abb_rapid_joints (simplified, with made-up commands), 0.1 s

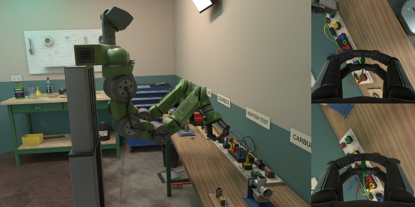R joints -27 7 48 72 31 -154 -72, 559 -93 156, 33 -40 -86, -74 45 -49, 0, tips 18 -3 130, 18 6 130, -18 9 130, -18 -9 130. L joints 4 -18 69 79 85 -144 32, 513 119 168, 29 -42 -86, -74 47 -48, 0, tips 18 4 131, 18 -5 131, -18 -9 131, -18 9 131. Torso joints 726. Base. Camera 147 -1241 585, 8 98 -20, 100 -8 -3
T_ROB_R: MoveAbsJ [-27.3,6.7,48.2,72.0,31.4,-153.9,-71.5], v10, fine, tool0;
T_ROB_R: g_MoveTo 0.0;
T_ROB_R: Set_thumb [18.4,-3.3,130.2];
T_ROB_R: Set_index [18.4,5.6,130.4];
T_ROB_R: Set_middle [-18.4,9.1,129.8];
T_ROB_R: Set_ring [-18.4,-9.2,130.1];
T_ROB_L: MoveAbsJ [4.0,-17.7,69.1,79.0,84.8,-143.9,32.0], v10, fine, tool0;
T_ROB_L: g_MoveTo 0.0;
T_ROB_L: Set_thumb [18.4,3.6,130.7];
T_ROB_L: Set_index [18.4,-5.1,131.0];
T_ROB_L: Set_middle [-18.4,-9.3,130.6];
T_ROB_L: Set_ring [-18.4,8.8,130.5];
Set_torso [725.7];
Set_base [0.0,0.0,0.0];

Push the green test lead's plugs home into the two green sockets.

T_ROB_R: MoveAbsJ [-21.7,2.7,49.5,78.9,32.1,-147.5,-70.2], v300, fine, tool0;
T_ROB_R: Set_thumb [18.4,20.5,107.2];
T_ROB_R: Set_index [18.4,-29.2,93.1];
T_ROB_R: Set_middle [-18.4,-24.8,96.7];
T_ROB_R: Set_ring [-18.4,25.0,95.9];
T_ROB_L: MoveAbsJ [-4.3,-13.2,60.6,86.0,71.2,-138.9,22.5], v400, fine, tool0;
T_ROB_L: Set_thumb [18.4,-20.7,106.6];
T_ROB_L: Set_index [18.4,30.8,93.0];
T_ROB_L: Set_middle [-18.4,25.7,95.7];
T_ROB_L: Set_ring [-18.4,-26.1,95.7];
